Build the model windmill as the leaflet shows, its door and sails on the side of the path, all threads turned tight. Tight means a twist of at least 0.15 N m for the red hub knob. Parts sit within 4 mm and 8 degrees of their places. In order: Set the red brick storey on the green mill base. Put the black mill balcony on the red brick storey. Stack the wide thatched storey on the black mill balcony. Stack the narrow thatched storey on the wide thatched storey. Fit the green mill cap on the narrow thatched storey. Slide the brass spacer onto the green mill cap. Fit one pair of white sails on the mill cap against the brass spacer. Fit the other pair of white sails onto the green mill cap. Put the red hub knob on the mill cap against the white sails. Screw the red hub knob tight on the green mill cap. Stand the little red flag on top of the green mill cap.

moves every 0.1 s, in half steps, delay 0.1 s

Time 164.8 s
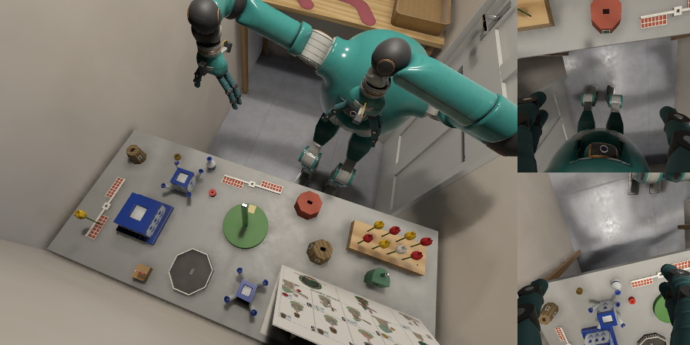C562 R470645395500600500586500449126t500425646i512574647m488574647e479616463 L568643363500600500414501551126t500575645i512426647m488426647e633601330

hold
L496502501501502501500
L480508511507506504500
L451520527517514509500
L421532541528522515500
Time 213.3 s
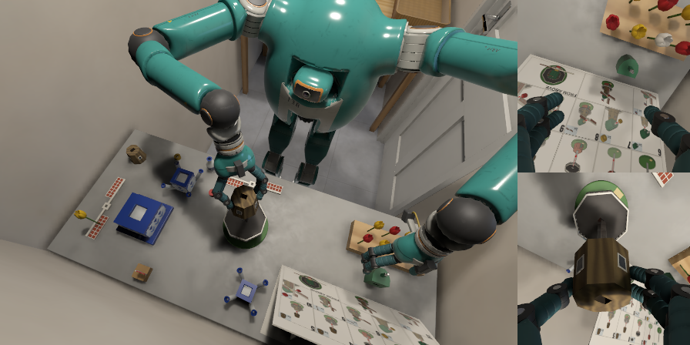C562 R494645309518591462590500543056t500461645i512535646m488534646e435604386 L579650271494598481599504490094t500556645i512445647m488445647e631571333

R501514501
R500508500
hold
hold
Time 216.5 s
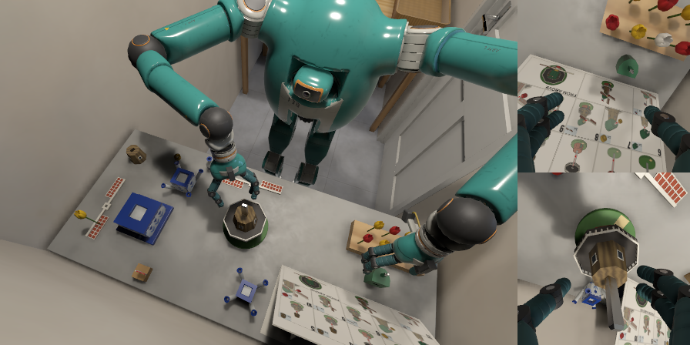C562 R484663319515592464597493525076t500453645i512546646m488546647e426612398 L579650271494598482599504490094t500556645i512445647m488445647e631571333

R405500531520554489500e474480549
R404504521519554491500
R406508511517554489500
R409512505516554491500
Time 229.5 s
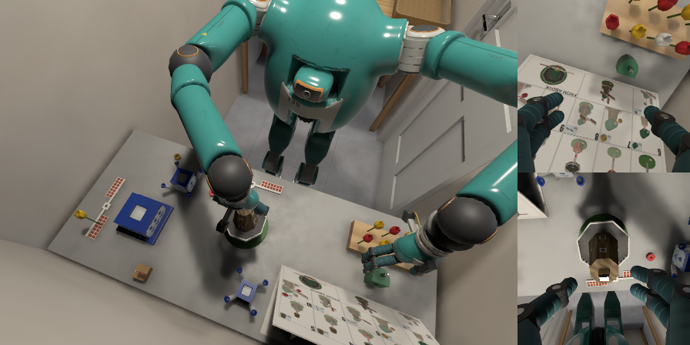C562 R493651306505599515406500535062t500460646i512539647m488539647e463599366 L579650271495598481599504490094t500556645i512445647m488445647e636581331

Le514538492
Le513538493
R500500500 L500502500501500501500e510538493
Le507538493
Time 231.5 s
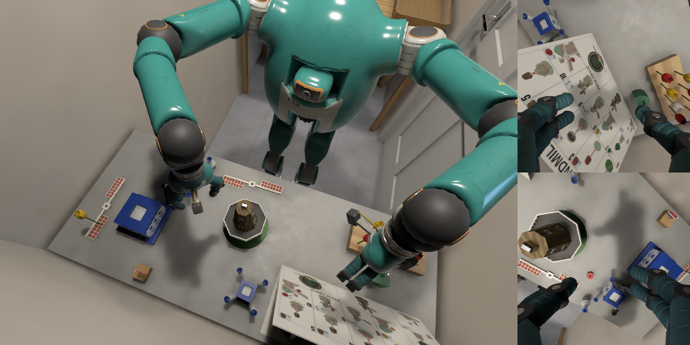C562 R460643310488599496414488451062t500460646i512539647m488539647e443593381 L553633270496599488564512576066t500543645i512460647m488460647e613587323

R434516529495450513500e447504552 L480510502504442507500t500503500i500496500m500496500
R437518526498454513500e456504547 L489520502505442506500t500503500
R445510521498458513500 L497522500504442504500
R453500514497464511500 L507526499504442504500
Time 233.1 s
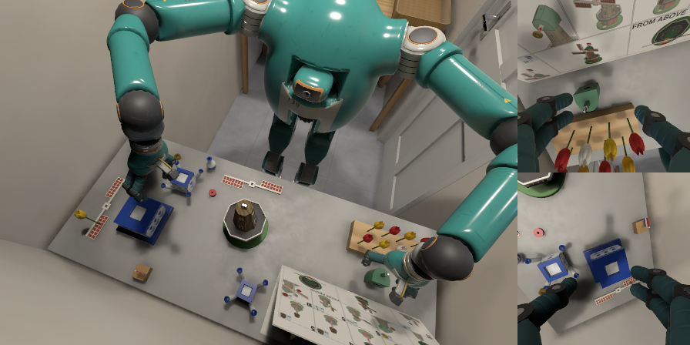C562 R438643316479597485446476419062t500460646i512539647m488539647e430593396 L586670268499600498416500555071t500545645i512456647m488457647e634600325

L551534496501464499500
L533526497501472499500
L520518498501478499500
hold
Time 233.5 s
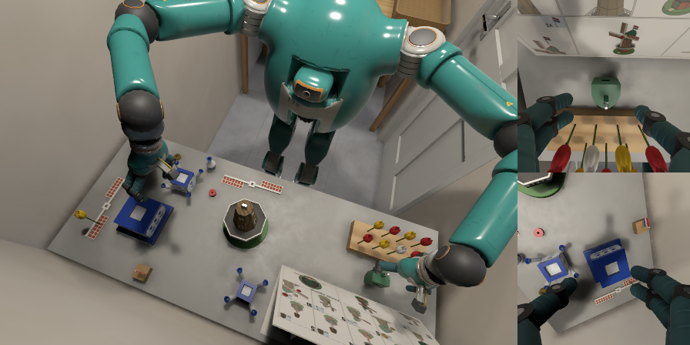C562 R438643316479597485446476419062t500460646i512539647m488539647e430593396 L595676268500600500406500533071t500545645i512456647m488457647e638603326

L501502499500496500500
hold
hold
L491512503500502500500
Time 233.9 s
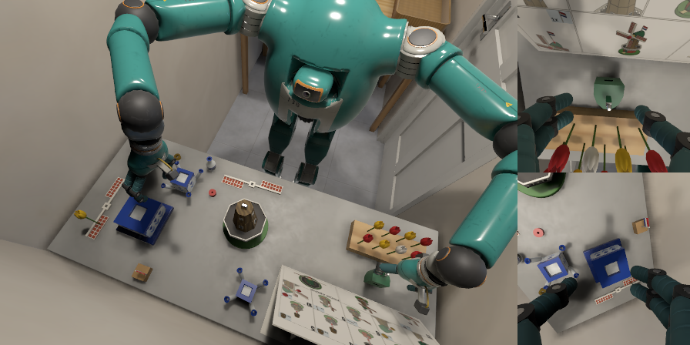C562 R438643316479597485446476419062t500460646i512539647m488539647e430593396 L595676267500600500405500533071t500545645i512456647m488457647e638603326

L484530504499504501500
L487550504
L496560501
L500560500
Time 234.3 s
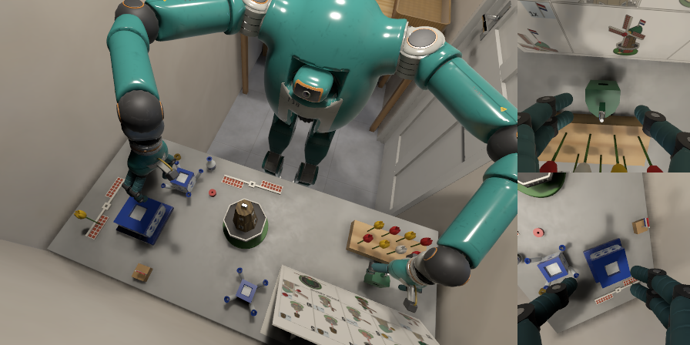C562 R438643316479597485446476419062t500460646i512539647m488539647e430593396 L593688268500600500406500534071t500545645i512456647m488457647e636608325

L500554500e489522497
L500544500e489516497
L500532500
L500520503
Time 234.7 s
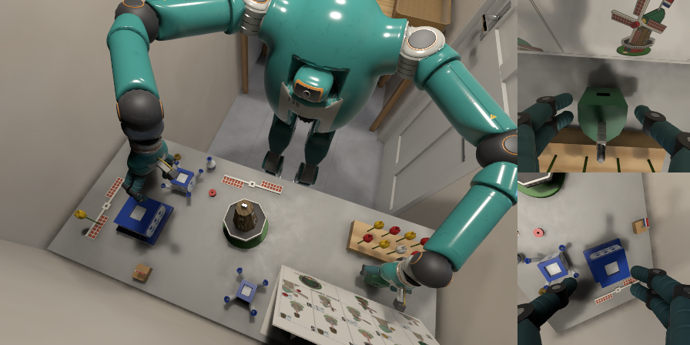C562 R438643316479597485446476419062t500460646i512539647m488539647e430593396 L592696268500600500406500534071t500545645i512456647m488457647e634612325

hold
hold
hold
Lt500496500i500504500m500504500
Lt500495500i500505500m500505500
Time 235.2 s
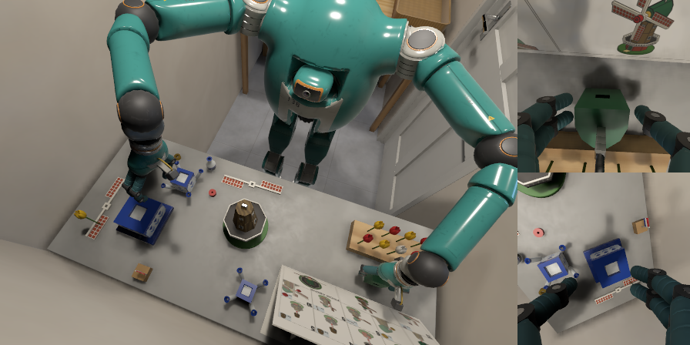C562 R438643316479597485446476419062t500460646i512539647m488539647e430593396 L592696268500600499406500534068t500543645i512458647m488458647e634613325

Lt500495500i500505500m500505500
Lt500495500i500505500m500505500
Lt500495500i500505500m500505500
Lt500495500i500505500m500505500
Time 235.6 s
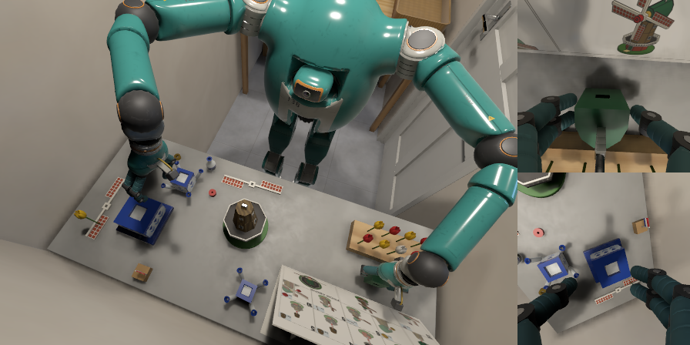C562 R438643316479597485446476419062t500460646i512539647m488539647e430593396 L592696268500600499406500534058t500538645i512463647m488463647e634613325

Lt500495500i500505500m500505500
Lt500495500i500505500m500505500
Lt500495500i500505500m500505500
Lt500495500i500505500m500505500
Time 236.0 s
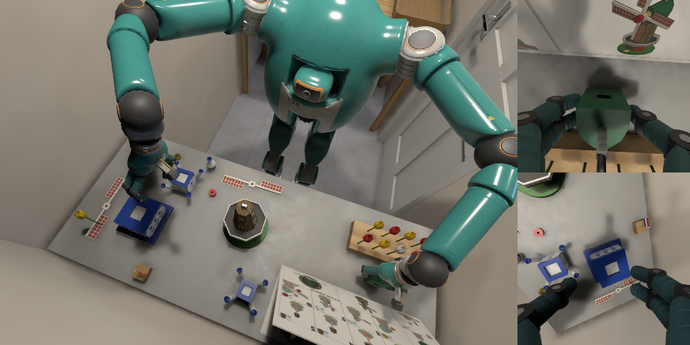C562 R438643316479597485446476419062t500460646i512539647m488539647e430593396 L593696268500600499406500534047t500532646i512468647m488469647e634613325

Lt500500499i500501500m500505500
Lt500501500m500501500
Lt500491498i500507499m500506499
Lt500481495i500513497m500511497
L500496500t500475492i500518495m500516495
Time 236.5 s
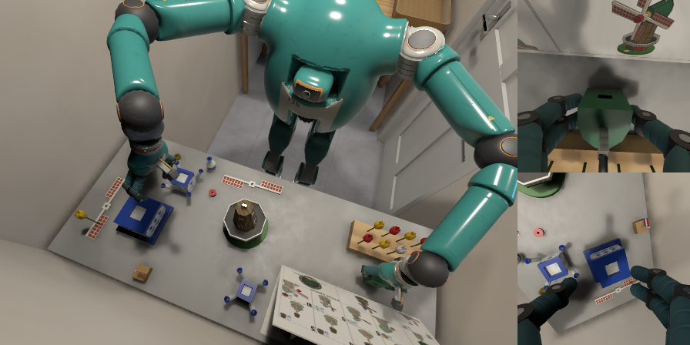C562 R438643316479597485446476419062t500460646i512539647m488539647e430593396 L592696268500600499406500534045t500532645i512469647m488471647e634613325

L500482500t500477493m500516495
L499464499500502500500i500518495m500517495
L492444497496510501500
L480430494491520503500
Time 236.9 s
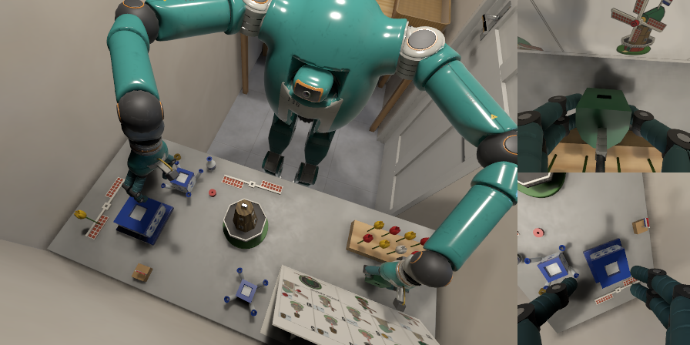C562 R438643316479597485446476419062t500460646i512539647m488539647e430593396 L592691268500600499407500535043t500530645i512469647m488472646e636609325

L457424489484532504500
L430426483479542503500
L409430481476548503500e471468492
L400434484475550499500e461470490
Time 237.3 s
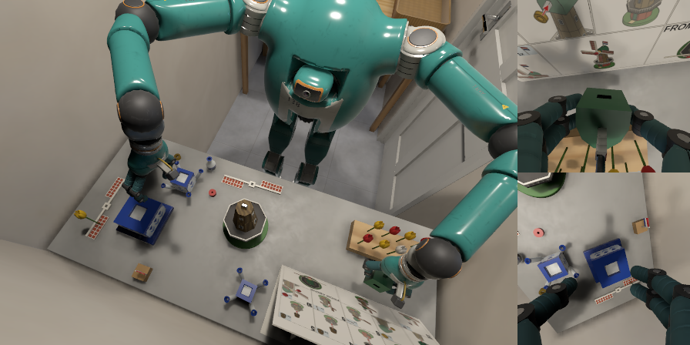C562 R438643316479597485446476419062t500460646i512539647m488539647e430593396 L581675265495599486419504559043t500530645i512469647m488472646e633602325

L397436486472550496500e458474490
L401440491472550496500e459476491
L405442495470550495500e461476493
L409442502469548490500e461474496
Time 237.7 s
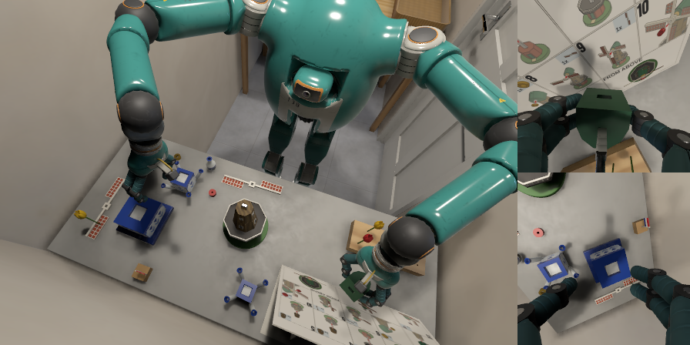C562 R438643316479597485446476419062t500460646i512539647m488539647e430593396 L556660262488593467451524584043t500530645i512469647m488472646e624596323

L415444508468546489500e463474499
L420446511469546488500e465474500
L424448516468544486500
L430450522467544482500
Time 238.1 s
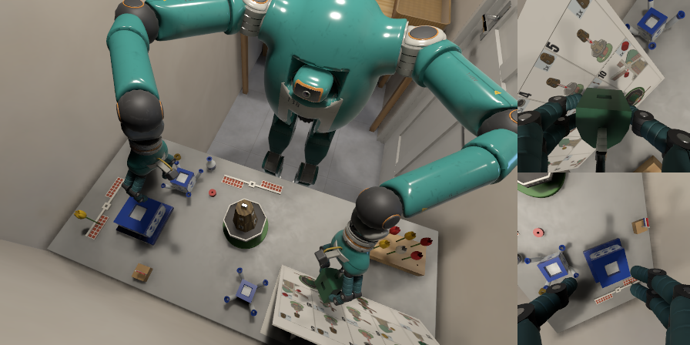C562 R438643316479597485446476419062t500460646i512539647m488539647e430593396 L538648264482585450485548586043t500530645i512469647m488472646e616591323

L434448526465542480500
L438452530465540480500
R500500500 L444456533465538478500
L448456538464538473500e467466509
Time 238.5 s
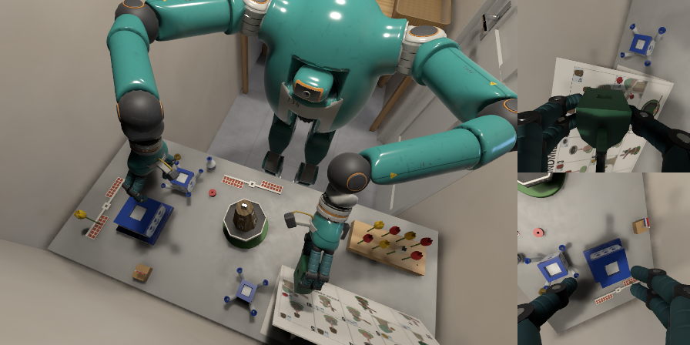C562 R438643316479597485446476419062t500460646i512539647m488539647e430593396 L524637270477573435519569570043t500530645i512469646m488472646e610585324

L450460541464536473500e467464512
L453464544463534472500e466468513
L456466547461530470500e463470513
L459472549463528469500e458472514
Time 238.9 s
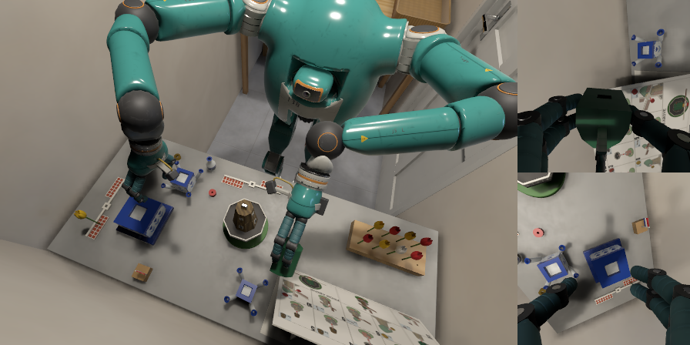C562 R438643316479597485446476419062t500460646i512539647m488539647e430593396 L514628279473557423550577539043t500530645i512469646m488472646e602578326

L461478552463526466500e454472515
L463476554460526466500e448470521
L463490557462522465500
L465492557462520465500
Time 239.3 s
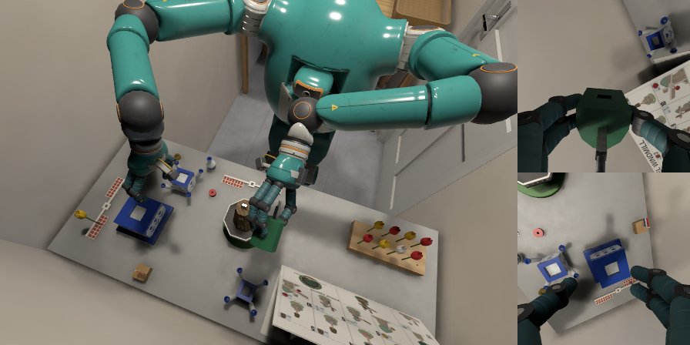C562 R438643316479597486446476419062t500460646i512539647m488539647e430593396 L506624289470543415572569510043t500530645i512469646m488472646e591572330

L467506558460518463500
L467514555460516463500
L467526555460514463500e414502537
L470538553460510463500e408512542
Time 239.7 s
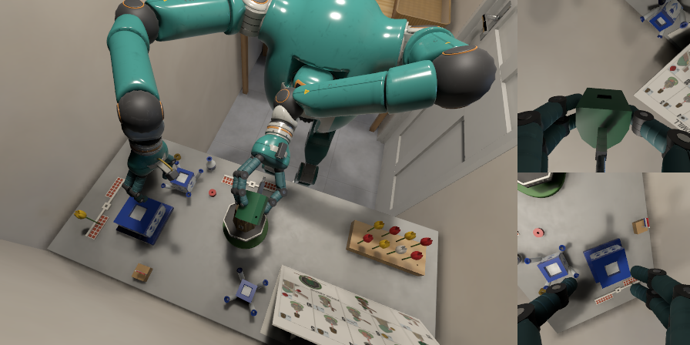C562 R438643316479597485446476419062t500460646i512539647m488539647e430593396 L499625301468525409587545482043t500530645i512469646m488472646e575571337

L471552546463508463500e408530539
L475562537467504468500e417544534
L482570528473502474500e428554529
L489566518478502479500e444554525
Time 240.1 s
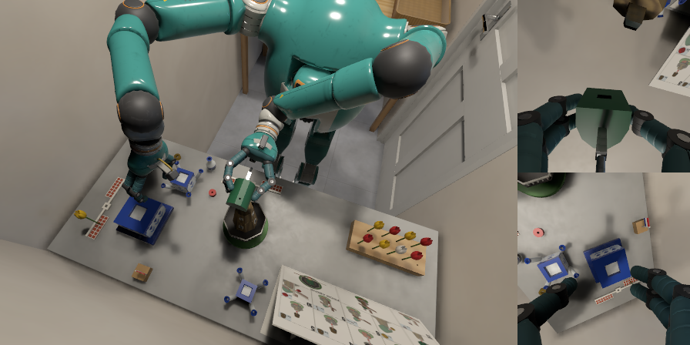C562 R438643316479597485446476419062t500460646i512539647m488539647e430593396 L493639311467506406594511468043t500530645i512469646m488472646e556580345

L494560511485502484500
L497548506489500488500
L499528501495500494500
hold
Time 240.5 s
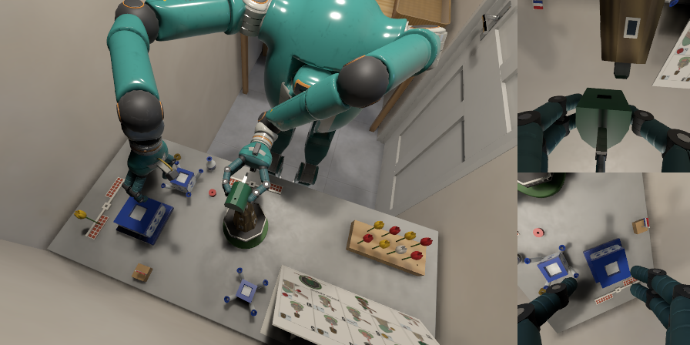C562 R438643316479597485446476419062t500460646i512539647m488539647e430593396 L492649313467501406594500467043t500530645i512469646m488472646e550589347

hold
hold
L507502496
L514506492501502501500
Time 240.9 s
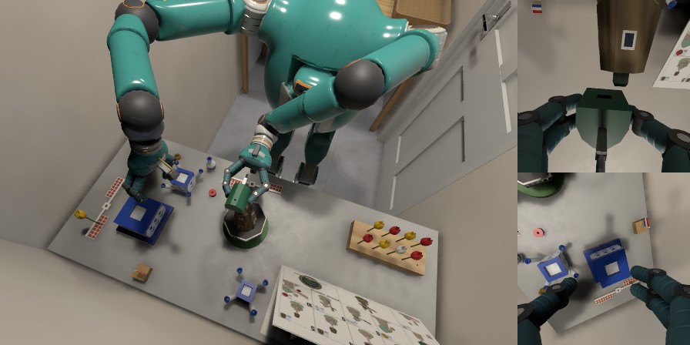C562 R438643316479597485446476419062t500460646i512539647m488539647e430593396 L493649312467501406594500467043t500530645i512469646m488472646e550589347

L517506492
L517506492500500503500
L512510495500500503500
L504516496
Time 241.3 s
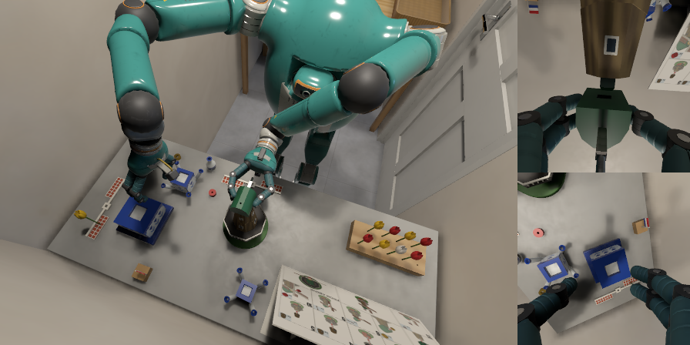C562 R438643316479597485446476419062t500460646i512539647m488539647e430593396 L496651311466501406594502466043t500530645i512469646m488472646e552589345

L501518499
L500518500
L500516500
L500514500e493508504
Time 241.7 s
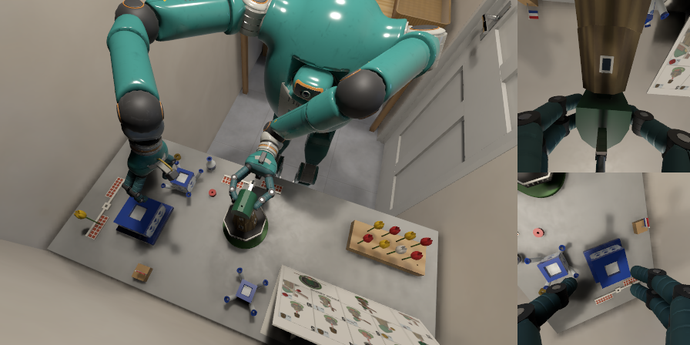C562 R438643316479597485446476419062t500460646i512539647m488539647e430593396 L496655310466501406594502466043t500530645i512469646m488472646e551593344

L500514500
L500512500
hold
hold
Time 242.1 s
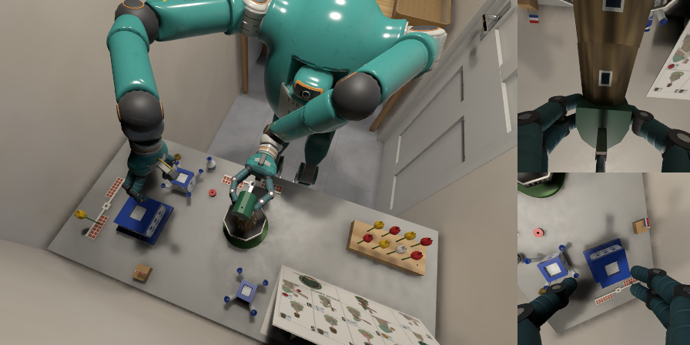C562 R438643316479597485446476419062t500460646i512539647m488539647e430593396 L496657310466500406594502466043t500530645i512469646m488472646e550594345

hold
L501502501t500483496i500514497m500513497
Lt500494499i500505499m500504499
L501502504t500501500i500499500m500499500
L503502506t500502500i500498500m500498500
L505500514t500503500i500497500m500497500
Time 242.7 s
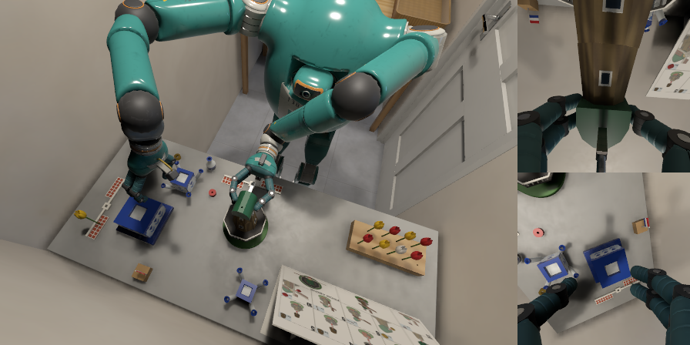C562 R438643316479597485446476419062t500460646i512539647m488539647e430593396 L496657311466501406594502466047t500533645i512467647m488469647e550594345

L510500526t500504500i500496500m500496500
L514498539t500508500i500492500m500490500
L517498547i500494500m500492500
L517498547e488500514
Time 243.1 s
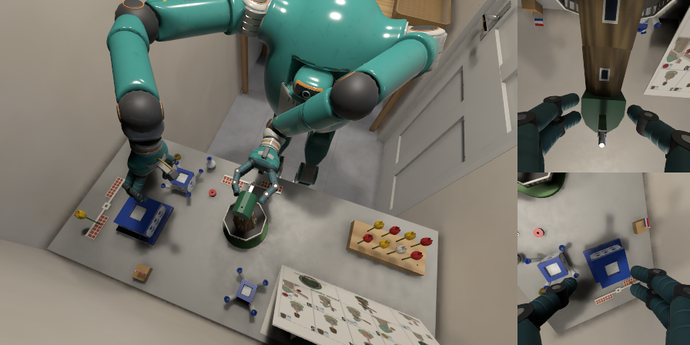C562 R438643316479597485446476419062t500460646i512539647m488539647e430593396 L500657320466501406594502466062t500540645i512461647m488461647e549595346

L514500542i500499500e488500514
L508500523
hold
L500500500
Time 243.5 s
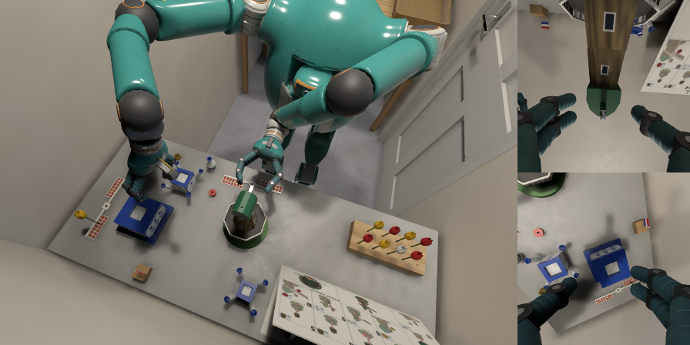C562 R438643316479597485446476419062t500460646i512539647m488539647e430593396 L501657325466501406594502466063t500541645i512460647m488460647e547595348

hold
B499500500
B491500500
B476501500
B461501500
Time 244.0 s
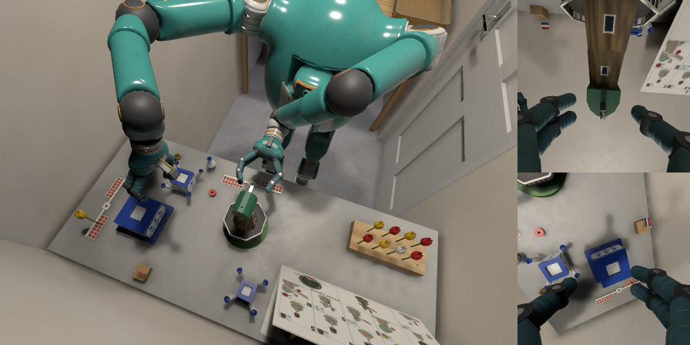C562 R439644319479597486446477419062t500460646i512539647m488539647e431593400 L502658327466501406594502466063t500541645i512460647m488460647e549595352

B451501500
B449501499
L500500500 B455501499
B467501500
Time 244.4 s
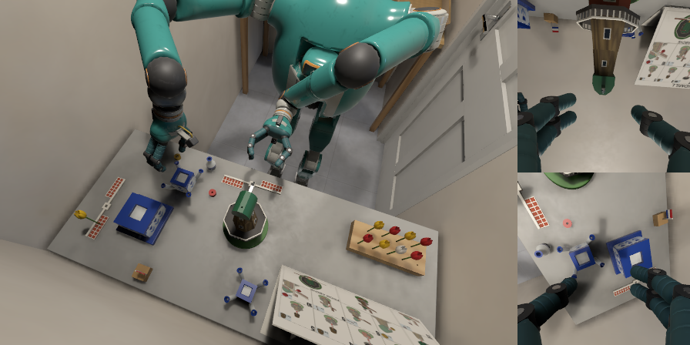C562 R447643341479597485446476420062t500460646i512539647m488539647e439593420 L510657349466500406594502466063t500541645i512460647m488460647e556595372

B483501500
hold
hold
hold
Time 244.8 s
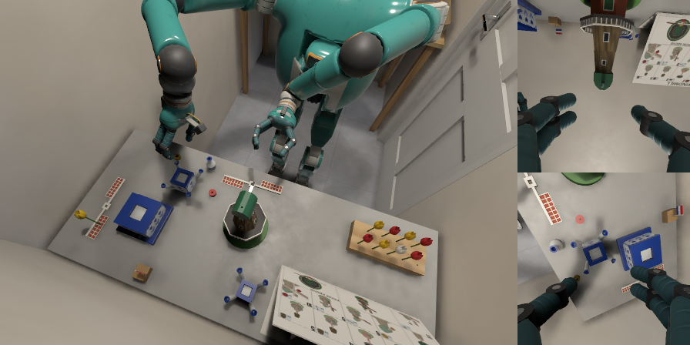C562 R448644344479597486446476419062t500460646i512539647m488539647e440593424 L511657352466501406594502466063t500541645i512460647m488460647e558595376

hold
hold
hold
hold
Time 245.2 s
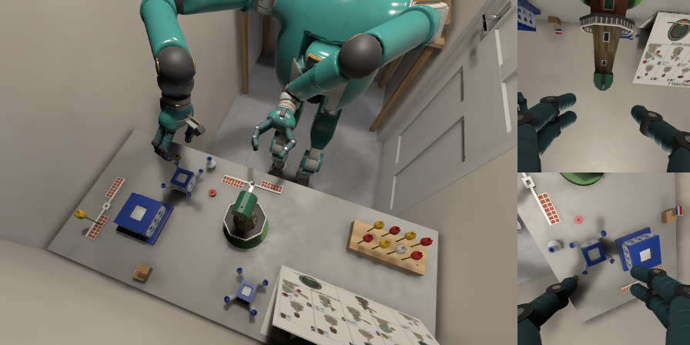C562 R448643344479597485446476420062t500460646i512539647m488539647e440593424 L511657352466501406594502466063t500541645i512460647m488460647e558595376

hold
hold
R499500499500498500500t500501500i500499500m500499500 L503498497
R489504488503490500500t500505500i500491500m500491500 L516492482506500500500
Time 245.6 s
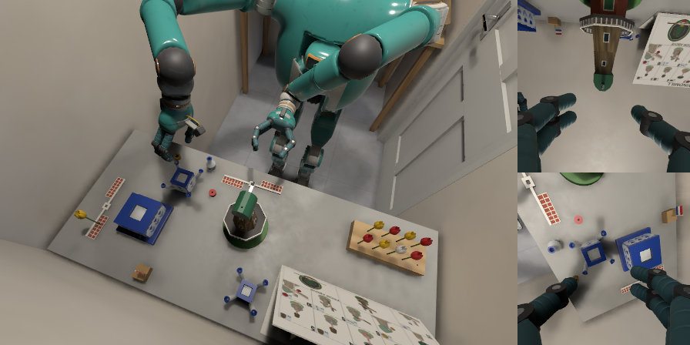C562 R448643344479597485447476419061t500461646i512538647m488539647e440593424 L512657352466501406594502466063t500541645i512460647m488460647e558595376

R480508478506480500500i500490500m500490500 L531482463513498499500
R477510481508468500500t500505500i500495500m500495500 L547470445520496498500
R472512493510460502500t500505500i500496500m500495500 L560460436526496498500e588420456
R470520514513454502500t500505500 L572450433533494497500e616404460
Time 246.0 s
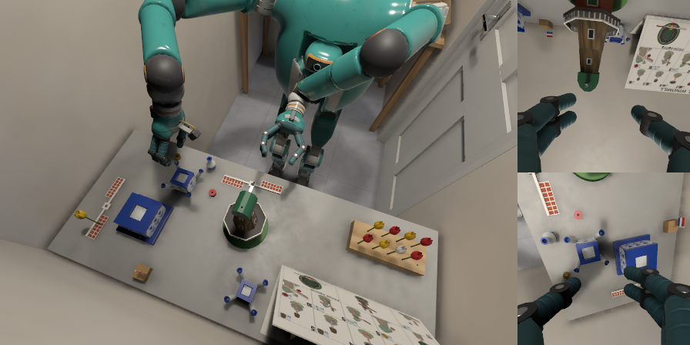C562 R442646341482598487470482406047t500467646i512530647m488530647e442595422 L523650340468517407595506469063t500541645i512460647m488460647e572582367

R469526537513450502500t500504499i500497499m500496499 L579444435540490496500e641400467
R471532557511448500500t500511497i500490498m500490498 L580444445543490496500e651408483
R472540573513448499500t500501500i500499500m500500499 L578448458540490496500e644422500
R474542581511446498500t500499501m500502501 L571452467531492495500
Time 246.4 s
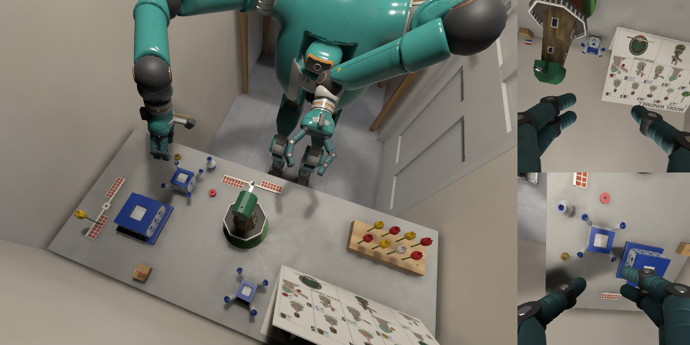C562 R436653354486599490508491401035t500473644i512525646m488525646e435597432 L541638329476545414597511478063t500541645i512460647m488460647e603563363

R477550587511446498500 L565468475524494497500
R479554586511446498500m500502501 L555482479513496499500
R482556580510446499500 L544492483
R482560572509446497500 L526498490
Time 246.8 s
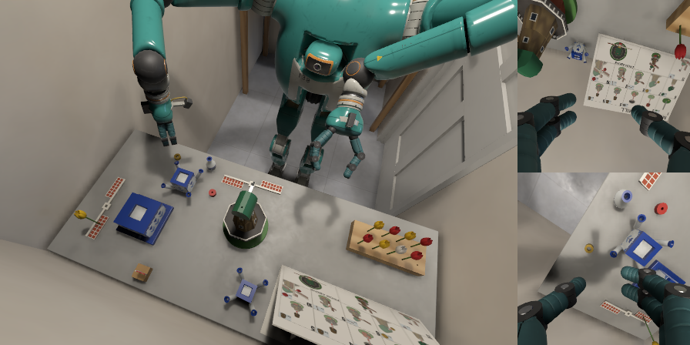C562 R432666373491599494548499412041t500470646i512528646m488528647e428599449 L552635326478552418597512481063t500541645i512460647m488460647e621559365

R482562560510446496500
R483566540510448496500e495510524
R485566522507450496500
R489558500504452496500
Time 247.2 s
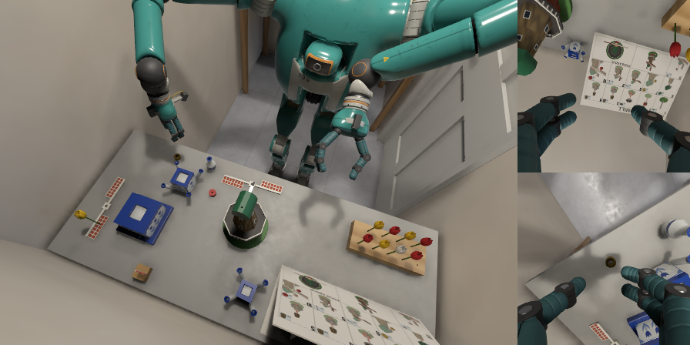C562 R429678380496600497575501433041t500470646i512528646m488528647e427602455 L552635325478552417597512481063t500541645i512460647m488460647e622558365

R491556487504456496500
R494546476504462496500
R495538472503468497500
R497530476501474499500
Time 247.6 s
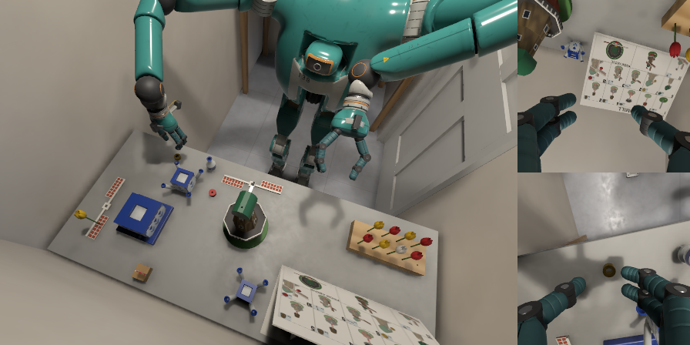C562 R427689375500600499592500460041t500470646i512528646m488528647e428609448 L552635325478552417597512481063t500541645i512460647m488460647e622558365

R498522483501480499500
R499512490
R499504496500496500500
hold
